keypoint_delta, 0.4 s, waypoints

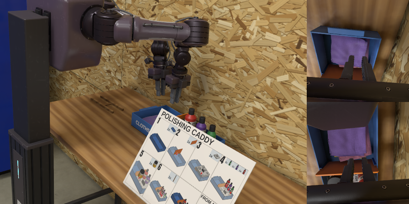R 153 697 1680, -5 100 3, 80 2 60, 16. L 92 699 1759, 10 98 -17, 80 2 60, 16. Base. Camera 846, 3 39 92, 100 -8 0

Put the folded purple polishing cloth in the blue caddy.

R485483482482499487517500513 L471486498517500513483499488 B499500500
